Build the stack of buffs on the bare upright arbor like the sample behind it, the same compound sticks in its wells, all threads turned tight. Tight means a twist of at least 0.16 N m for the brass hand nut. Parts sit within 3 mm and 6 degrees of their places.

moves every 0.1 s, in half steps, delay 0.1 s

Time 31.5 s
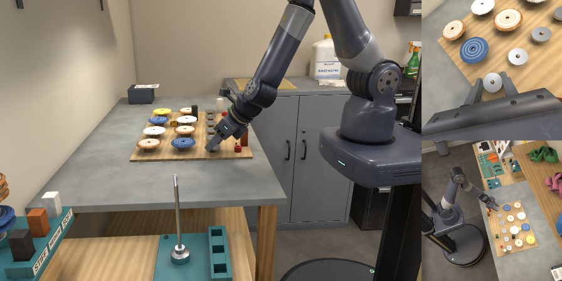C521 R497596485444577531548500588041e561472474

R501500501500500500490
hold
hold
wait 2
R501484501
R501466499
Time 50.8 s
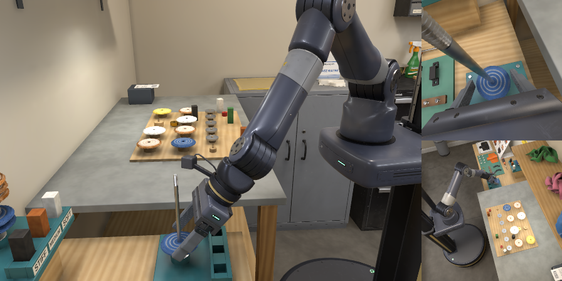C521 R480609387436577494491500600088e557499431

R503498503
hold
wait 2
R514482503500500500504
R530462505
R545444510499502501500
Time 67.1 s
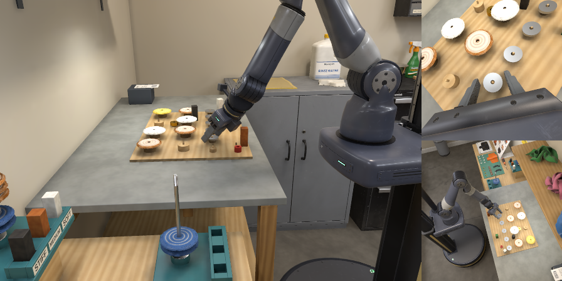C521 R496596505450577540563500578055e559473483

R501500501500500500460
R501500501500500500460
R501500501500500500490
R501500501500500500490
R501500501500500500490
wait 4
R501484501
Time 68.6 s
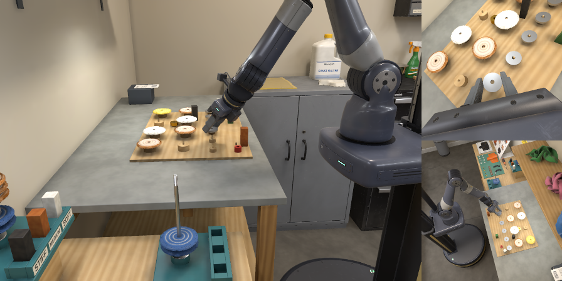C521 R495585501450577540562500579041e570466481

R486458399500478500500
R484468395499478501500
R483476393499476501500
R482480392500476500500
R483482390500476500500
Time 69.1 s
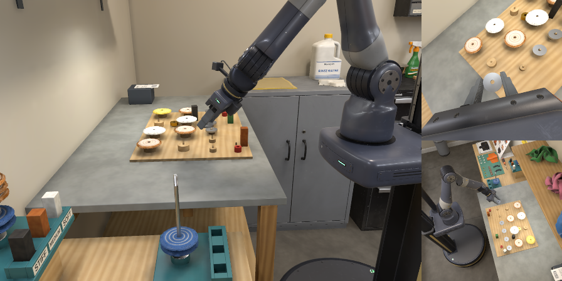C521 R492576476443577530547500589041e575464474

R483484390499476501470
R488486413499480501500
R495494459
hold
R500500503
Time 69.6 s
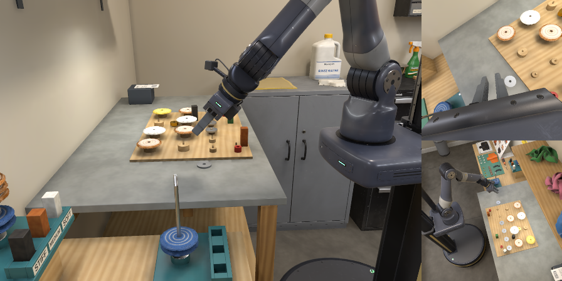C521 R488573452439577520530500595009e576465467

hold
R501500501500500500540
R500506489500498500540
R498514472500494500540
R492526450500486500540
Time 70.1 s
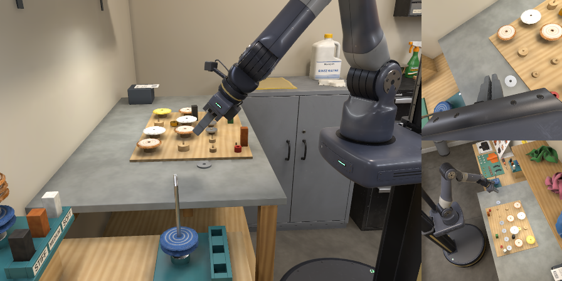C521 R488574450439577519529500596014e574466465

R490536433500480500539
R492542423500478500500
R492544423499478501500
R493544433499482501500
R492542442499486499500
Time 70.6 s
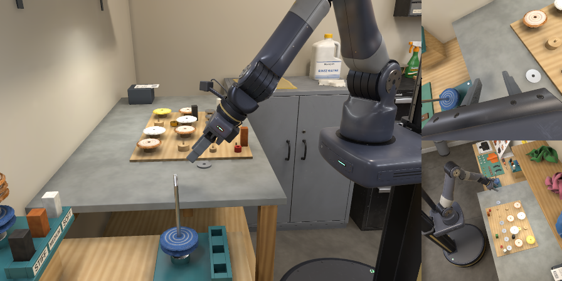C521 R486584431436576508512500599057e567474455

R496534460499492499500
R498526477
R499514493
R500506500
R501500501
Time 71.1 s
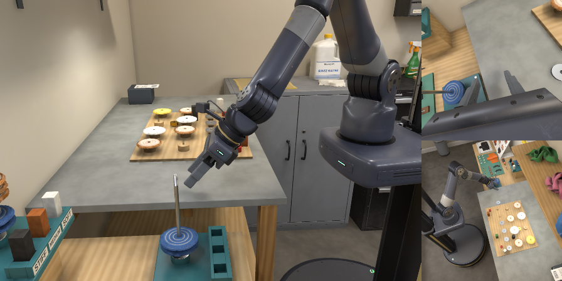C521 R484592423436577505507500600057e563478450

hold
hold
R503490503
R501482504501498501500
R500484503
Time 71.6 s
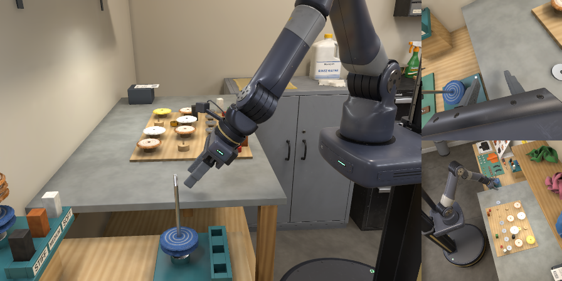C521 R485591423436577504507500600057e563478451

R501492501
R501496501
hold
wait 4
R514484501
R527468502
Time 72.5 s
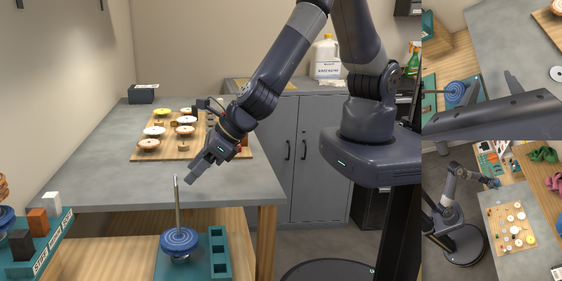C521 R485589423436576504506499600057e565476452

R532464517497504500500
R528470534499508499500
R518482540500518500500
R510492540500528500500
R505500541500534500500
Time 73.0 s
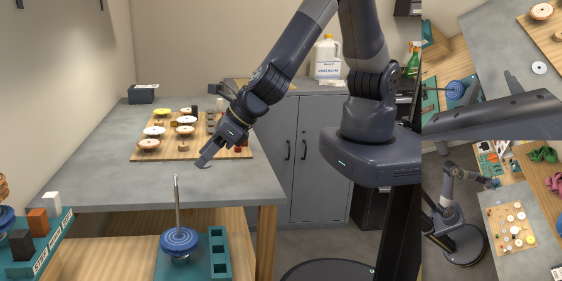C521 R491582430436576510516500599057e571471456

R503500541500536500500
R501502540500536500500
R501504540500536500500
R501504540500536500500
R501504540500536500500
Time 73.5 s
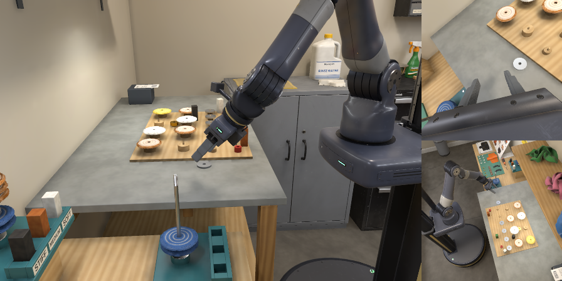C521 R492583441444577532550501586057e569473454

R501504540500534500500
R501506540500534500500
R503506538500536500500
R503506538500536500500
R501506537500534500500
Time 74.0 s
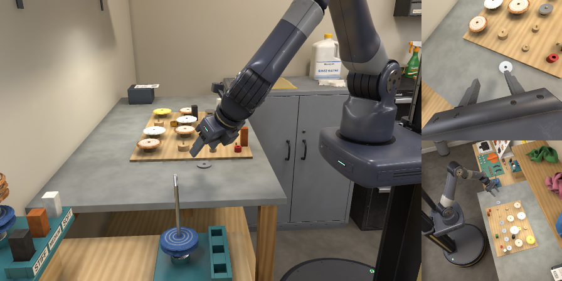C521 R492585451458577548576501565057e564476454

R501506537500534500500
R503508535500536500500
R504510537500534500500
R503514541500528500500
R501518543500522500500
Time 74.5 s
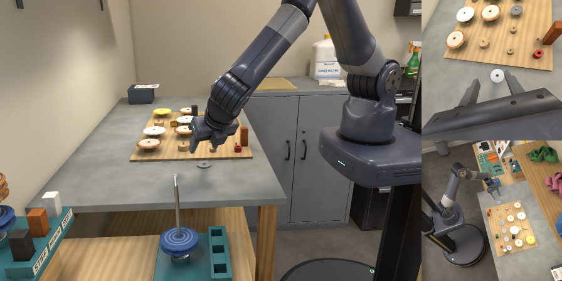C521 R492588461475577559592500540057e558480455

R500520533500512500500
R501520521
hold
R501504504500500500500
hold
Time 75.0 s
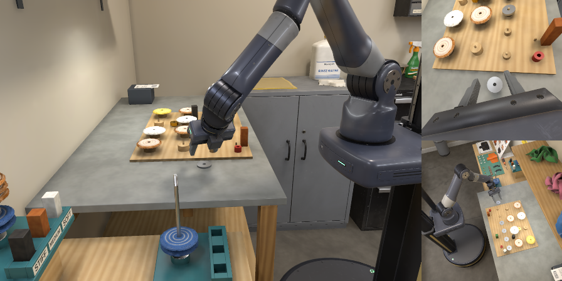C521 R492592466478577560594500534057e554482456

hold
R500514500
R500528500
R500534500
R500530500
R501526501
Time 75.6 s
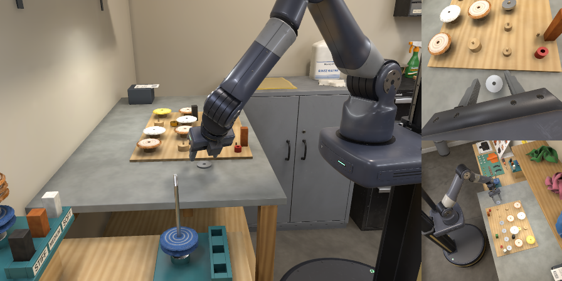C521 R492598465478577560594500534057e551487454

R501520501
hold
R501504501500500500460
R501506501500500500460
R501506501500500500460
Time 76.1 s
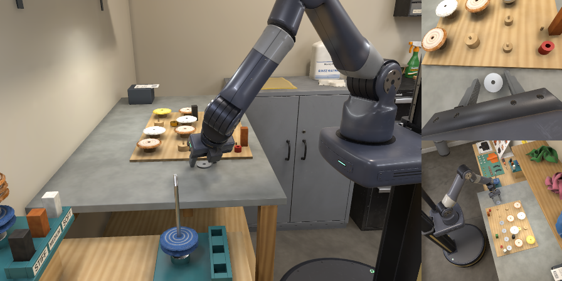C521 R491601465478576560594500534054e550488454

R503506503499500499460
R503506503497500500490
R503506503499500499490
R503506503499500499490
hold
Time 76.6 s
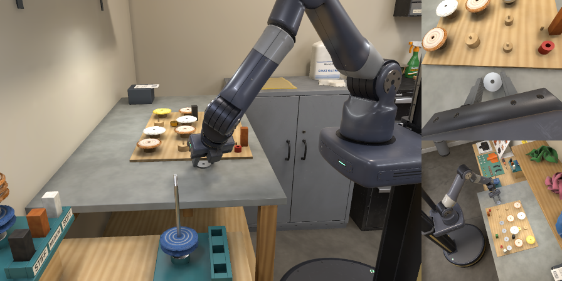C521 R491601465478576560594500535040e550488454

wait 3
R503488503
R501470501
R499450493500498500500
R498440480501492501500
R494442464501480501500
R492452453500470500500
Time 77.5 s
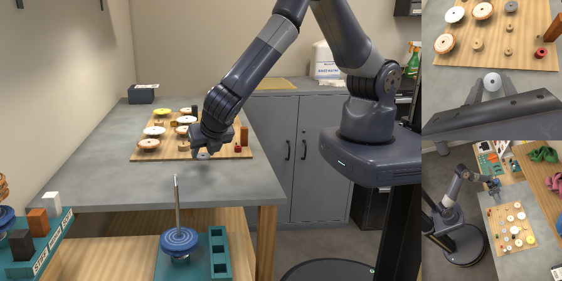C521 R491590462475577559592500539040e557481455

R489458444500464500500
R490464442500462500500
R488468437500462500500
R488470437500464500500
R490472436499464501500
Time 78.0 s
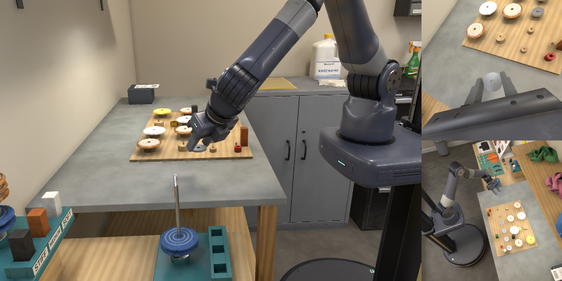C521 R488580446457576548574500567040e565476452

R488476434499462501500
R490476433500462500500
R490476433500464500500
R490478433500464500500
R490480433500462500500
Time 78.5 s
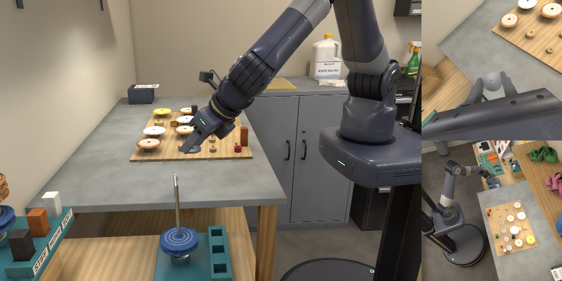C521 R485575429444576532550500587040e569474451

R491478432499462501500
R493478433497462500500
R493480433499464499500
R491480432500464500500
R493482430500462500500
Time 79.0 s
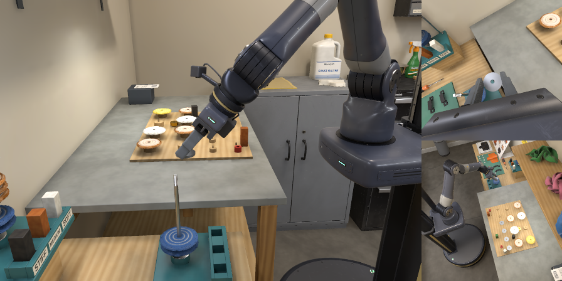C521 R482569408437577509514500599040e571474449

R493482430499464501500
R493486433499476501500
R493492439500488500500
R495502456
R498510477
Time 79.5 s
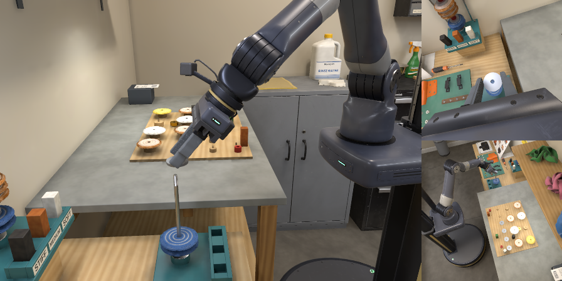C521 R480566390436577495491500600040e570477444

R500514492
R501516499
R501518501
R503516503
R503510503
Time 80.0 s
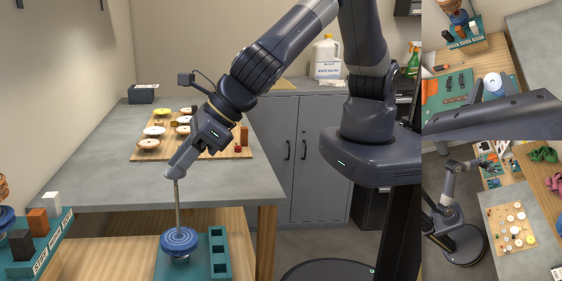C521 R480571388436577495492500600040e568480442

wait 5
R501496504
hold
hold
hold
R501520504
R501544504
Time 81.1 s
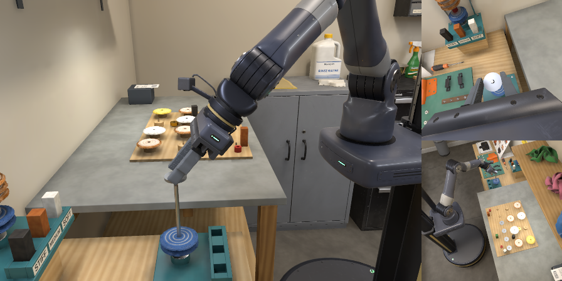C521 R480572388436577494492500600040e568480441

R503568503500500500500
R503578503
R501586501
R501584501
R501568501
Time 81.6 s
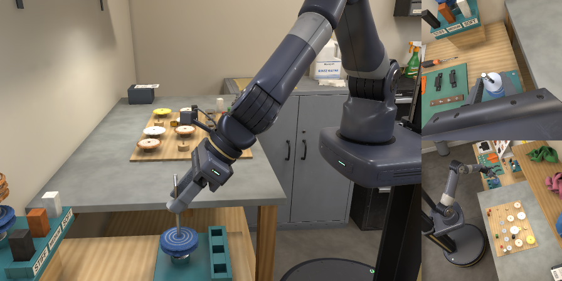C521 R480592388436577495492500600040e561490435

R501552501
R501536501
R501524501500498500514
hold
hold
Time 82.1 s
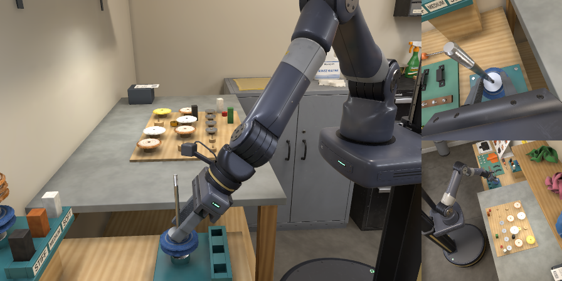C521 R480604388436577494491500600043e558496432

R501498501
hold
hold
hold
R517482504
R531464510
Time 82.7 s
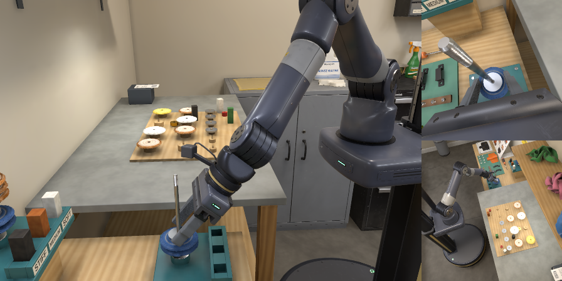C521 R481602388436577494491500600054e559494433

R543454531499502501500
R547458557500506500483
R544466580500514500500
R539476595500520500500
R535484603500524500500
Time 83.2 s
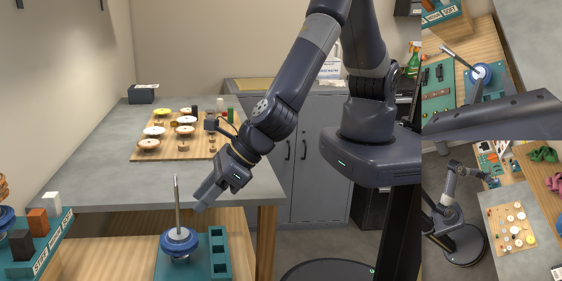C521 R492593404435576500500500600037e567481441

R533486606500526500500
R532488609501526499500
R534488610501526499500
R532488609500526500500
R531490607500526500500
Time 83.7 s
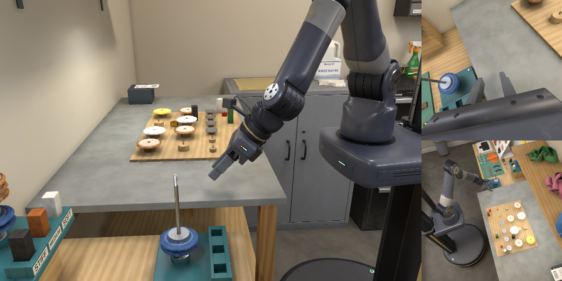C521 R500589433437576515523500597037e572472452

R532490609500524500500
R532488609500524500500
R533488606501526499500
R533490606501526499500
R531494602500524500500
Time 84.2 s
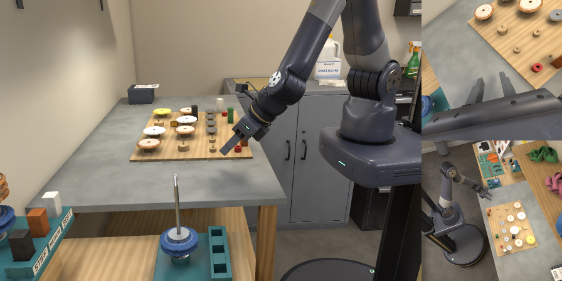C521 R509587461443577529545500589037e576466464

R530496597500522500500
R526500587500516500500
R524504576500510500500
R516510553
R510514532
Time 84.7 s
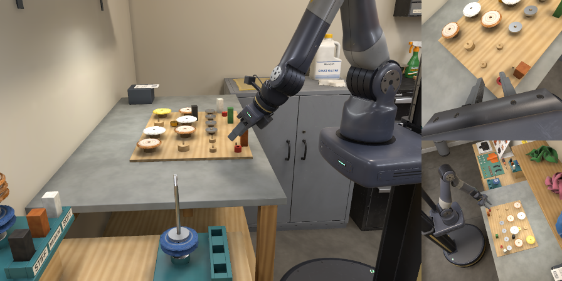C521 R515587482446577535556501583037e577463472

R505512514
hold
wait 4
R500500500
hold
hold
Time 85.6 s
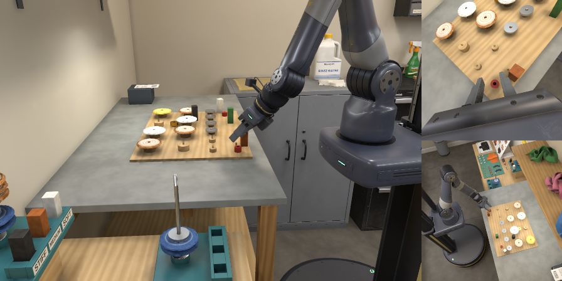C521 R515589484446577535556501583037e575464473

hold
R500514500
R500530500
R500536500
R501530501
R503524500
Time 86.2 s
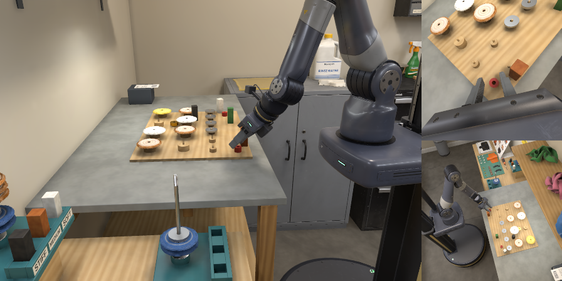C521 R515595484446577536556501583037e569467471

R503518500
R501510501
hold
hold
R500500500500500500463
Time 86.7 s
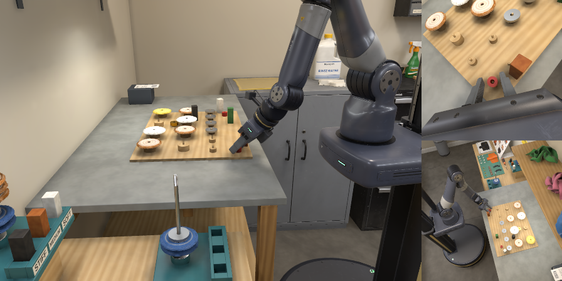C521 R515598484446577536556501583037e565470470

hold
hold
R501498501
hold
hold
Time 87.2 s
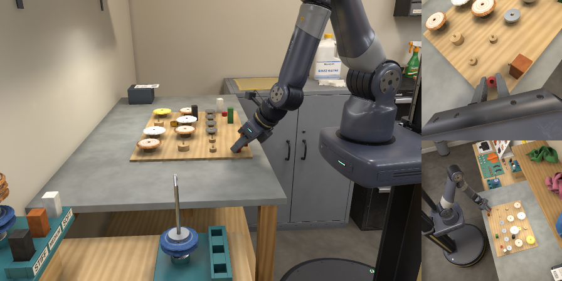C521 R515598484446577536556501583021e565470470

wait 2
R501484501
R500466500
R498448491
R491440476500496500500
R479440448500490500500
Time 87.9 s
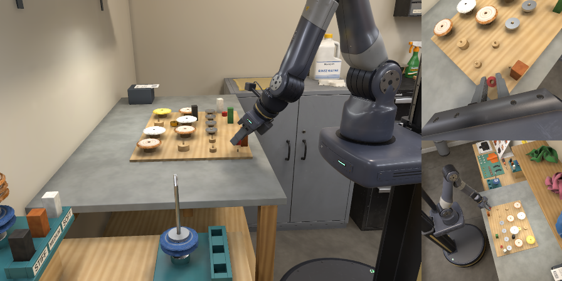C521 R514588481446577535555500584021e575464472

R471446424500482500500
R464454408500478500500
R461464405500476500500
R460470401500476500500
R460474401500476500500
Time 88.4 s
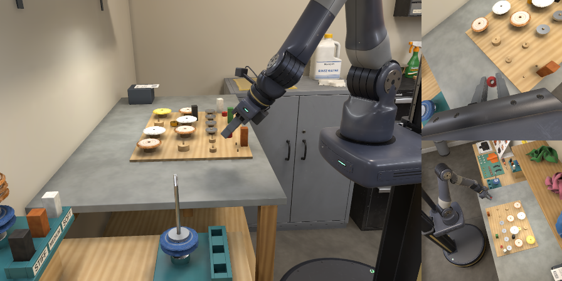C521 R505577457441577525538500592021e582462468

R462476399500476500500
R462478399499476501500
R463478401499478501500
R462478399500478500500
R462478399500476500500
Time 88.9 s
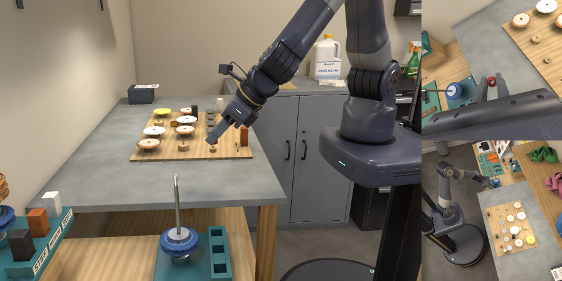C521 R495571429437577512518499598021e579466460

R463480401499476501500
R463480404499476501500
R464480405499478501500
R465482409499480501500
R468486415499482501500
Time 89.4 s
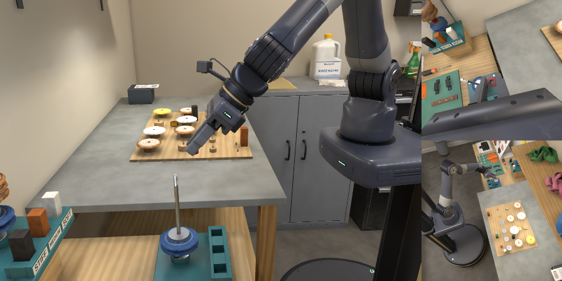C521 R485566403436577498497500600021e574471451

R472492428500488500500
R477498440
R486506458
R492514477
R496516493
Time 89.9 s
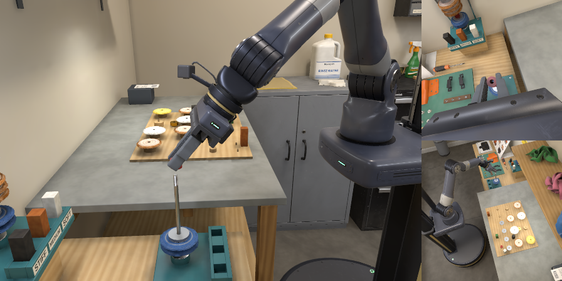C521 R480568388436577495492499600021e569478443

R500518500
R501516501
R503516503
R503510503
hold
